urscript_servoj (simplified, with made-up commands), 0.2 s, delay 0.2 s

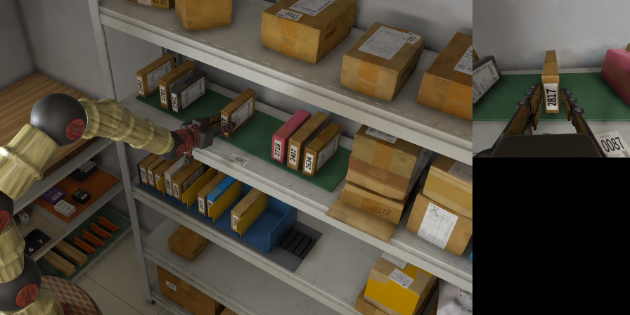R joints 1 2 55 81 -5 -29 4, 824 3 444, 94 3 -33, 3 -100 0, 37. Torso joints 394. Base. Camera -233 -797 1483, 61 43 -67, 58 -81 0
servoj([0.0120, 0.0380, 0.9602, 1.4086, -0.0834, -0.5039, 0.0641])
rq_move(184)
set_torso([0.394])
set_base([0.000, 0.000, 0.0000])

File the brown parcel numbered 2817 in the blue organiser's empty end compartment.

servoj([0.0119, 0.0387, 0.9592, 1.4079, -0.0830, -0.5006, 0.0631])
rq_move(255)
set_base([0.000, 0.000, 0.0003])
